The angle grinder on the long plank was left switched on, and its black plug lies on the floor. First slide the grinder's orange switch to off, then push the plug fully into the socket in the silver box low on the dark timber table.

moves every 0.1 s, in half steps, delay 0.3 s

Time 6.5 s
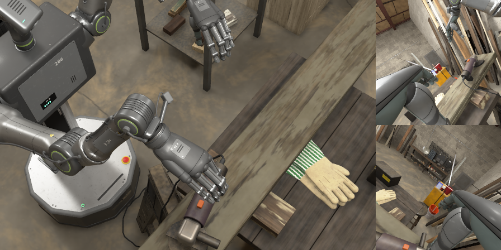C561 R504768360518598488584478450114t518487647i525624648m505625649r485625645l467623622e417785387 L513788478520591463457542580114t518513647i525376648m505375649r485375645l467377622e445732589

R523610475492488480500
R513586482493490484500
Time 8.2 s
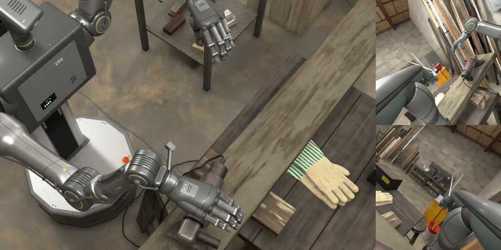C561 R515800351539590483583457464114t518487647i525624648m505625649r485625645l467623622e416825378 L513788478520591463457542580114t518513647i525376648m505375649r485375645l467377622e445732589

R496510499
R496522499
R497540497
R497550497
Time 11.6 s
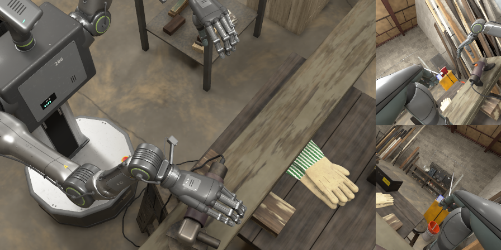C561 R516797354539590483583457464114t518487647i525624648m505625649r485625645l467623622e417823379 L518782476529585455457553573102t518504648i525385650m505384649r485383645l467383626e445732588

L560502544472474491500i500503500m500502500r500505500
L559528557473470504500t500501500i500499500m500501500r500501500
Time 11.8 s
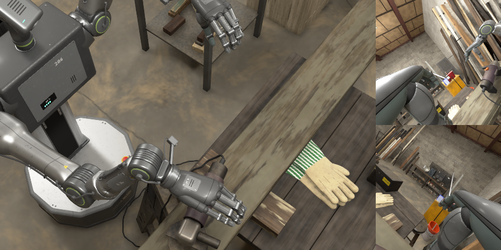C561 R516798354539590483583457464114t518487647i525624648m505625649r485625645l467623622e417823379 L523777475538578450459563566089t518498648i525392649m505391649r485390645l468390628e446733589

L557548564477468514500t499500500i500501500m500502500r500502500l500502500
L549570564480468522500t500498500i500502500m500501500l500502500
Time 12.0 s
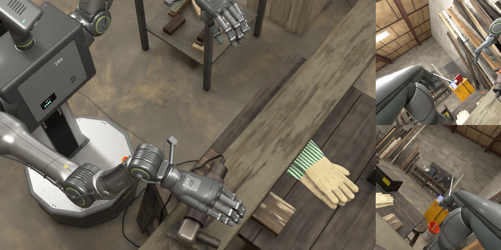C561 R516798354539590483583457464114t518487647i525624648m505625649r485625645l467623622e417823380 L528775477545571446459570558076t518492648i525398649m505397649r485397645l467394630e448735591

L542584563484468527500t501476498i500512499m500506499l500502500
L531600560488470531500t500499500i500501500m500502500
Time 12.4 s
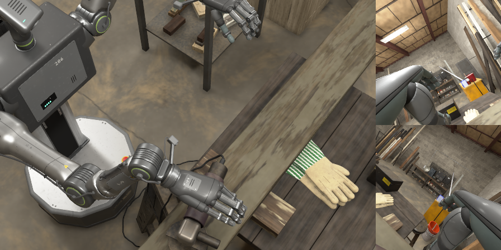C561 R517798354539590483583457464114t518487647i525624648m505625649r485625645l467623622e417823379 L537781485549567444447574543075t518491648i525398649m505398649r485399645l468397630e458747601

L504622550497478537500
L498624547500480537500t500501500
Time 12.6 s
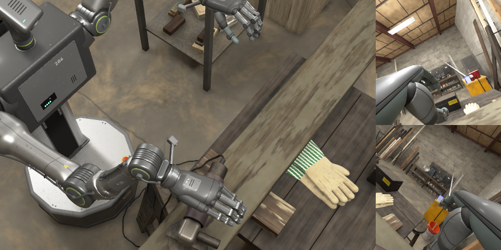C561 R516798354539590483583457464114t518487647i525624648m505625649r485625645l467623622e417823379 L541791491547569446436569533061t518481648i525403649m505401649r485399645l467397630e463754605

L495624544502484537500
L494626542505488534500
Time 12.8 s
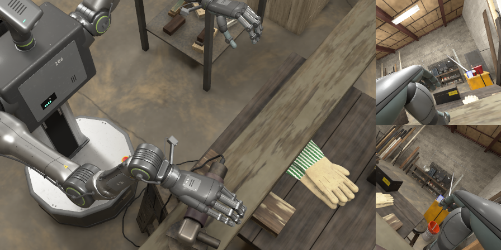C561 R516798354539590483583457464114t518487647i525624648m505625649r485625645l467623622e417823379 L542801495544573448427563527070t518488648i525400649m505400649r485400645l467397630e468761608

L493626541507492533500
L487626538508496531500
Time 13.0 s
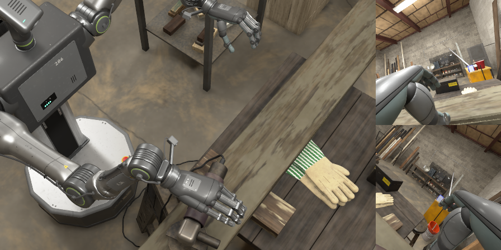C561 R516798354539590483583457464114t518487647i525624648m505625649r485625645l467623622e417823379 L542809497540576449421557523070t518488648i525400649m505400649r485400645l467397630e471769612

L481626535511502531500
R493494501497500497500 L474626534514508526500e506528511
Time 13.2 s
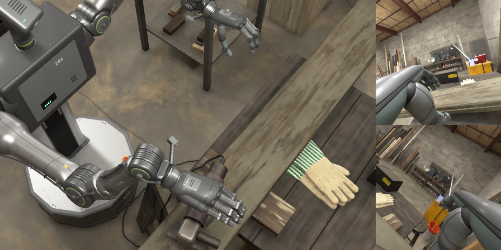C561 R516798354539590483583457464114t518487647i525624648m505625649r485625645l467623622e417823379 L542822501533581451414547520070t518489648i525400649m505400649r485400645l467397630e474776614

R489488500496498493500 L469628534514516520500e506542511
R483476503490498484500 L466628534515520513500e507580527
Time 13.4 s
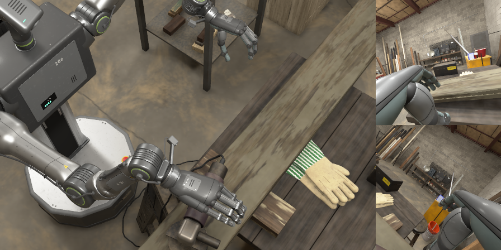C561 R516798354539590483583457464114t518487647i525624648m505625649r485625645l467623622e417823379 L542830503528583453411541520070t518489648i525400649m505400649r485400645l467397630e477783616

R479464504486496477500 L464630535517524509500
R472452511479496470500 L463630536518526504500
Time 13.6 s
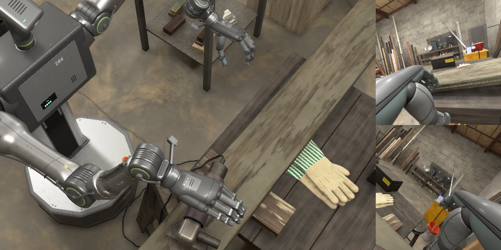C561 R516797354539590483583457464114t518487647i525624648m505625649r485625645l467623622e417823379 L540841506520587455408533522070t518489648i525400649m505400649r485400645l467397630e477786617

R464442515476494464500 L466630536518528502500
R455438519474494462500 L467632535518530499500
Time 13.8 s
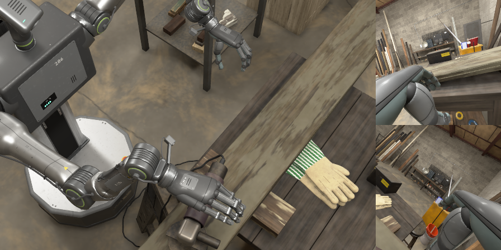C561 R515795354544588481581452466114t518487647i525624648m505625649r485625645l467623622e417825379 L537854509513590458409527530070t518489648i525400649m505400649r485400645l467397630e478791618

R446436522474494459500 L471632531518530496500
R438436525471494459500 L474634525517530495500
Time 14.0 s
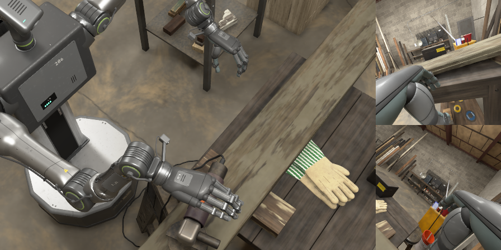C561 R514793354549584478578446469114t518487647i525624648m505625649r485625645l467623622e416829378 L535862511510592461410525536070t518489648i525400649m505400649r485400645l467397630e478801621

R432438530471494459500 L477636520516530493500
R425440535471494459500 L480638514513530493500
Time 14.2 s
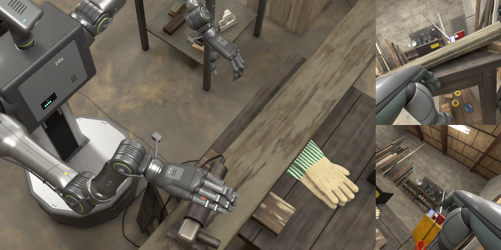C561 R511786356560574471571434476114t518487647i525624648m505625649r485625645l467623622e414833377 L532876514506594466414523546070t518489648i525400649m505400649r485400645l467397630e477813624

R418442539472496457500 L484640510513528493500
R408444543472496457500 L490640504510524493500
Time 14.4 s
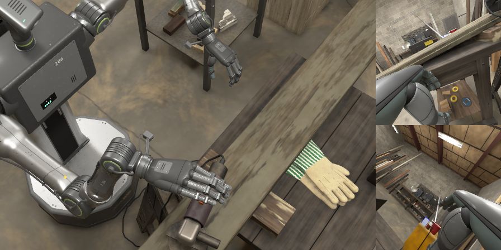C561 R507780358569564467563424483114t518487647i525624648m505625649r485625645l467623622e413838376 L530887517505595470419521554070t518489648i525400649m505400649r485400645l467397630e475828627

R401446547472496457500 L496640501509520492500
R391450551471496459500 L500640500507514490500
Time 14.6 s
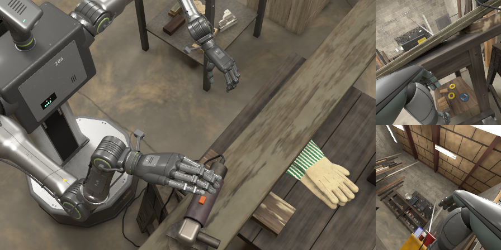C561 R503776360574556464556418489114t518487647i525624648m505625649r485625645l467623622e411843375 L529896518504596472423521560070t518489648i525400649m505400649r485400645l467397630e471844627

R385454554471496459500 L506640500504510487500
R379458557472498460500 L511640500506506486500
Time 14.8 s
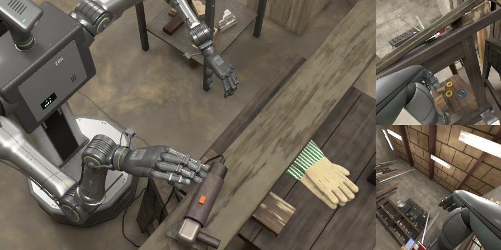C561 R494770364582541460543410498114t518487647i525624648m505625649r485625645l467623622e409848375 L528910519504597475429520567070t518489648i525400649m505400649r485400645l467397630e466858625

R375464561474498459500 L516640502507502485500
R374468562475498460500 L524638504511500483500
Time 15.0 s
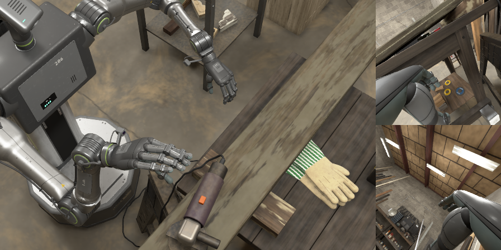C561 R486766368587527458533406506114t518487647i525624648m505625649r485625645l467623622e406853375 L529922518506597477432521570070t518489648i525400649m505400649r485400645l467397630e461872621

R372474564474498462500 L531636509513498482500
R379480560476498464500 L535634513516496482500
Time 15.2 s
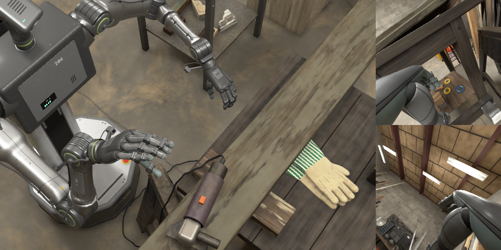C561 R477762372589514457522403514114t518487647i525624648m505625649r485625645l467623622e404858374 L530933519509597477434523572070t518489648i525400649m505400649r485400645l467397630e456883617

R388486554479498470500 L537634515519496482500
R410490543485500476500 L534634517521496482500
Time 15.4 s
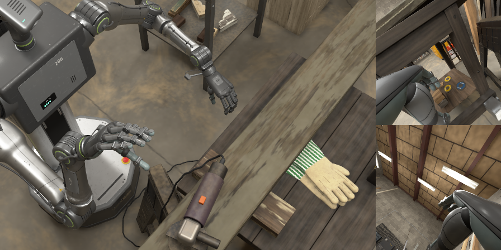C561 R467759378590501457511403520114t518487647i525624648m505625649r485625645l467623622e401863374 L532945519513597480435524573070t518489648i525400649m505400649r485400645l467397630e451892611

R433492532487500481500 L531634517524494482500
R459496518 L520634512523496486500
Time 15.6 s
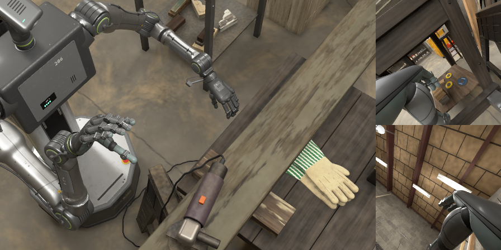C561 R457757383590489458501404527114t518487647i525624648m505625649r485625645l467623622e399867375 L535956520518597484436524573070t518489648i525400649m505400649r485400645l467397630e448899606

L508632503518496490500
R489498503 L492616489510498499500
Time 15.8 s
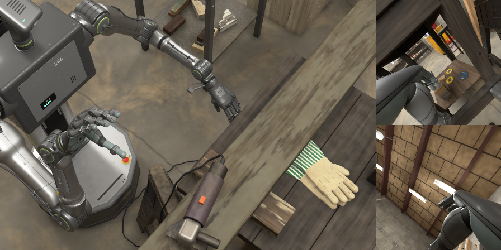C561 R450756386589482458495405531114t518487647i525624648m505625649r485625645l467623622e397869374 L539967522522597490436522574070t518489648i525400649m505400649r485400645l467397630e445905599

L476594476501500504500
L471566473497502508500
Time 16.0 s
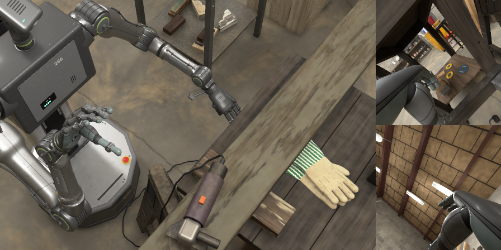C561 R448755388588478459492406533114t518487647i525624648m505625649r485625645l467623622e396871375 L540975523525597495436521574070t518489648i525400649m505400649r485400645l467397630e444910593

L473544476494502508500
L483524486
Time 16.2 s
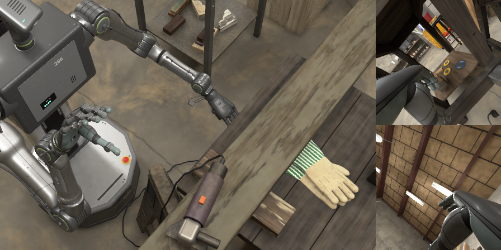C561 R447755388588478459492406534114t518487647i525624648m505625649r485625645l467623622e396871375 L540988522526597499436518574070t518489648i525400649m505400649r485400645l467397630e442913587

hold
hold
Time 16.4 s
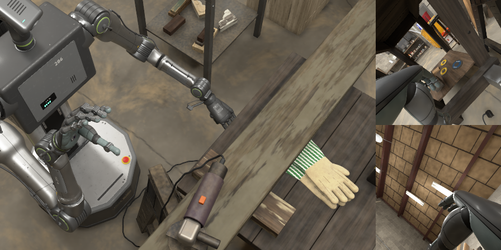C561 R447755388588478459492406534114t518487647i525624648m505625649r485625645l467623622e396871375 L537993520524597498436517575070t518489648i525400649m505400649r485400645l467397630e442915582

L497498500
hold
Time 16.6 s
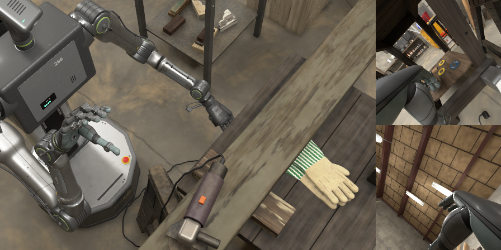C561 R447755388588478459492406534114t518487647i525624648m505625649r485625645l467623622e396871375 L536996518522597496436517575070t518489648i525400649m505400649r485400645l467397630e441916581

hold
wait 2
L497494500
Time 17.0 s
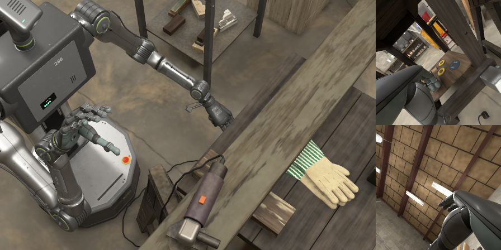C561 R447755388588478459492406534114t518487647i525624648m505625649r485625645l467623622e396871375 L536996518522597496436517575070t518489648i525400649m505400649r485400645l467397630e441916580

hold
hold
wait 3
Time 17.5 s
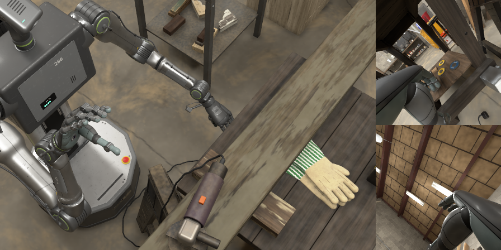C561 R447755388588478459492406534114t518487647i525624648m505625649r485625645l467623622e396871375 L536996518522598496436517575070t518489648i525400649m505400649r485400645l467397630e441916580

R496506499e499512501 L497506500e503508497
R496518499e499524501 L497516500e503520497
R497532500e499538501 L499532499e503534497
R497546500e500552503 L500544500e504546496
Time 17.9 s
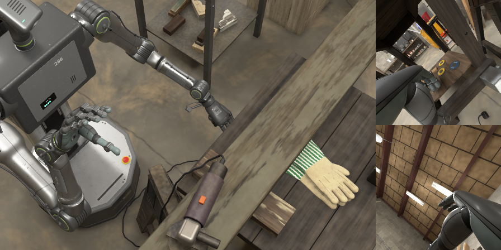C561 R447755388588478459492406534114t518487647i525624648m505625649r485625645l467623622e396871375 L536996518522598496436517575070t518489648i525400649m505400649r485400645l467397630e441916581

R497558500e499564507 L500558500e504554493
R496564499e496570507 L499562501e504558493
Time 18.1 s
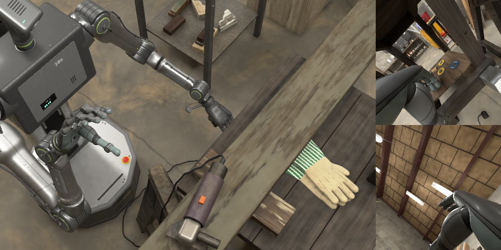C561 R447757388588478459492406534114t518487647i525624648m505625649r485625645l467623622e396872375 L535997518522598496436517575070t518489648i525400649m505400649r485400645l467397630e441917580

R494564500e496570507 L497562500e504558493
R494558500e497566506 L499558499e503556494
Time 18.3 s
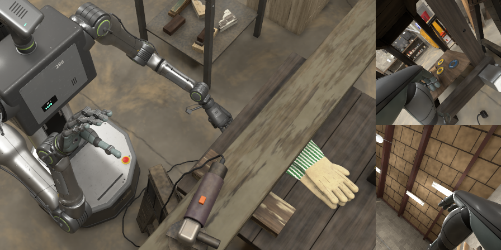C561 R447761388588478459492406534114t518487647i525624648m505625649r485625645l467623622e396876375 L536999518522598496436517575070t518489648i525400649m505400649r485400645l467397630e441921580

R496552501e500558503 L499552499e504554496
R497552500e499558501 L499552499e504554496
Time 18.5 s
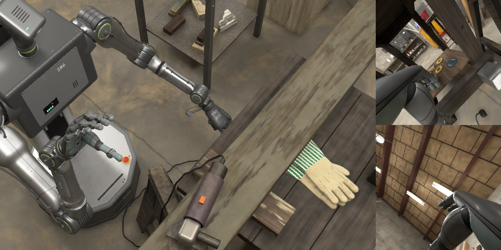C561 R447766388588478459492406534114t518487647i525624648m505625649r485625645l467623622e396881376 L536999518522598496436517575070t518489648i525400649m505400649r485400645l467397630e441925580

R497550500e500556500 L499550499e501554499
R496554499e499558501 L497552500e503556497
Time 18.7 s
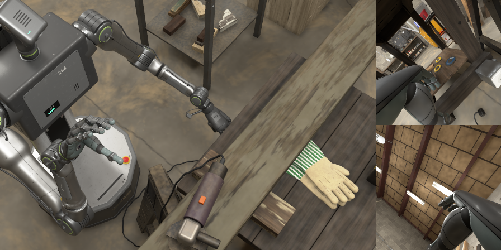C561 R447771388588478459492406534114t518487647i525624648m505625649r485625645l467623622e395886376 L536999518522598496436517575070t518489648i525400649m505400649r485400645l467397630e441930580

R496552499e500556500 L500550500e503554500
R496554499e499558501 L499552501e503556500
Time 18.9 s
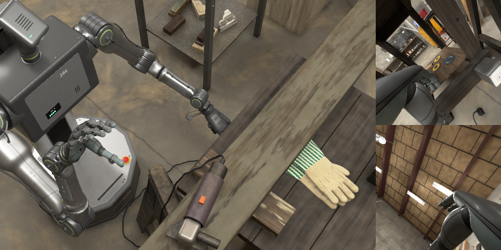C561 R447775388588477459492406534114t518487647i525624648m505625649r485625645l467623622e395891376 L536999518522598496436517575070t518489648i525400649m505400649r485400645l467397630e441934579

R497554500e499558501 L500552500e504556499
R497554500e499558501 L499552499e503556497
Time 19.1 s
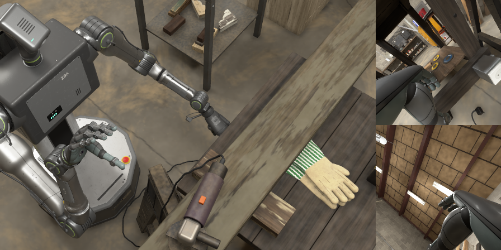C561 R447780388588478459492406534114t518487647i525624648m505625649r485625645l467623622e395895376 L536999518522598496436517575070t518489648i525400649m505400649r485400645l467397630e441938579

R496552501e499558501 L499552499e503556497
R494552500e500556500 L497550500e501554499
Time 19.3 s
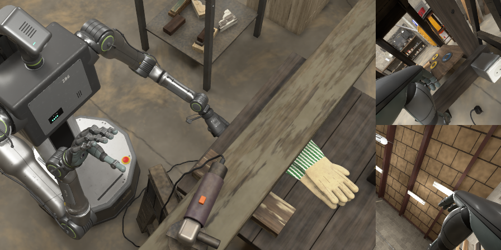C561 R447783388588478459492406534114t518487647i525624648m505625649r485625645l467623622e395899376 L536999518522598496436517575070t518489648i525400649m505400649r485400645l467397630e441943579

R494552500e500556500 L499550501e501554499
R496552499e499558501 L499552501e501554499
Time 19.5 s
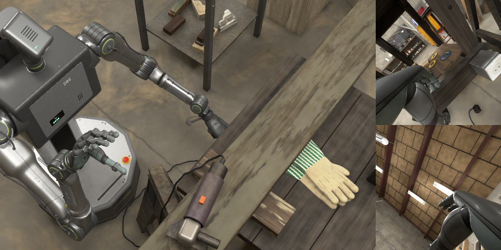C561 R447789388588478459492406534114t518487647i525624648m505625649r485625645l467623622e395904376 L536999518522598496436517575070t518489648i525400649m505400649r485400645l467397630e441947579

R497550500e500556500 L500550500e503554497
R497550500e500554500 L499548499e503554500
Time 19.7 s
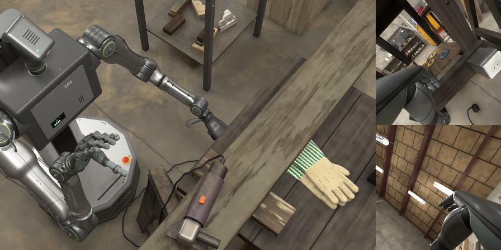C561 R447792388588478459492406534114t518487647i525624648m505625649r485625645l467623622e395908376 L536999518522598496436517575070t518489648i525400649m505400649r485400645l467397630e441952579

R497544500e501548496 L499542499e503554503
R497534500e503536492 L499532501e500548506
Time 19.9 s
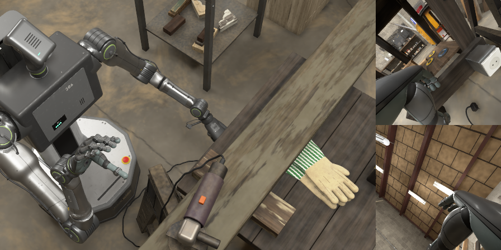C561 R447796388588478459492406534114t518487647i525624648m505625649r485625645l467623622e395913376 L536999518522598496436517575070t518489648i525400649m505400649r485400645l467397630e441956580

R496520499 L499520501e501532504
hold
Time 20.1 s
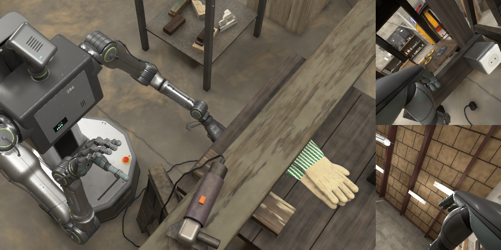C561 R447802388588478459492406534114t518487647i525624648m505625649r485625645l467623622e395917376 L536999518522598496436517575070t518489648i525400649m505400649r485400645l467397630e441960579

hold
hold
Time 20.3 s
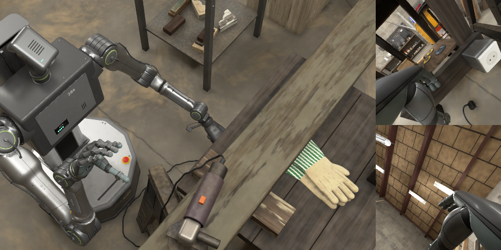C561 R447804388588478459492406534114t518487647i525624648m505625649r485625645l467623622e396920375 L536999518522598496436517575070t518489648i525400649m505400649r485400645l467397630e441964580

hold
hold
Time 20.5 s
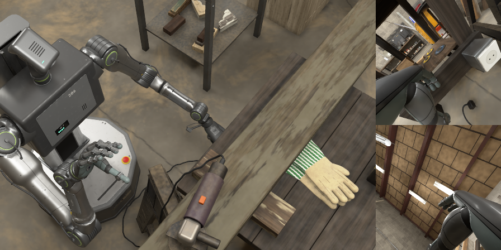C561 R447805388588478459492406534114t518487647i525624648m505625649r485625645l467623622e396921374 L536999518522598496436517575070t518489648i525400649m505400649r485400645l467397630e441966581

hold
R497502500 L499502499
R497512500e500518503 L499510499e503512497
R497524500e500530503 L500524500e503526497
R497540500e499546501 L500538500e503542500
